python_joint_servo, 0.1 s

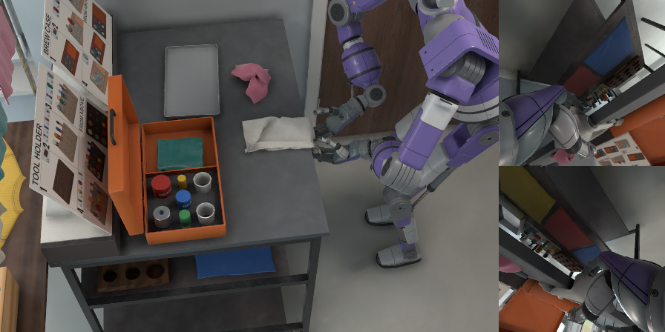R joints 62 27 -122 99 -55 -80 -56, 374 -29 774, 89 29 36, 32 18 -93, 64, tips 15 7 124, 21 86 126, 4 87 125, -12 86 121. L joints 61 34 -121 99 -60 -77 -53, 376 67 771, 88 -29 37, -33 18 93, 68, tips 15 -6 125, 21 -88 125, 4 -88 125, -13 -89 122. Torso joints 448. Base. Camera 720 1359 2507, -6 -58 -81, -99 12 -2
right.servo_j([1.079, 0.473, -2.132, 1.721, -0.964, -1.396, -0.983])
right.gripper.move(0.064)
right.move_thumb(0.015, 0.007, 0.124)
right.move_index(0.021, 0.086, 0.126)
right.move_middle(0.004, 0.087, 0.125)
right.move_ring(-0.012, 0.086, 0.121)
left.servo_j([1.059, 0.586, -2.110, 1.732, -1.056, -1.336, -0.925])
left.gripper.move(0.068)
left.move_thumb(0.015, -0.006, 0.125)
left.move_index(0.021, -0.088, 0.125)
left.move_middle(0.004, -0.088, 0.125)
left.move_ring(-0.013, -0.089, 0.122)
torso.move(0.448)
base.move(0.000, 0.000, 0.000)

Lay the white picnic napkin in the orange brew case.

right.servo_j([1.084, 0.483, -2.129, 1.757, -0.936, -1.393, -1.009])
right.gripper.move(0.061)
right.move_thumb(0.015, 0.010, 0.124)
right.move_index(0.021, 0.083, 0.126)
right.move_middle(0.004, 0.084, 0.125)
right.move_ring(-0.012, 0.084, 0.121)
left.servo_j([1.069, 0.601, -2.108, 1.775, -1.022, -1.327, -0.959])
left.gripper.move(0.065)
left.move_thumb(0.015, -0.008, 0.125)
left.move_index(0.021, -0.085, 0.125)
left.move_middle(0.004, -0.085, 0.125)
left.move_ring(-0.013, -0.086, 0.122)
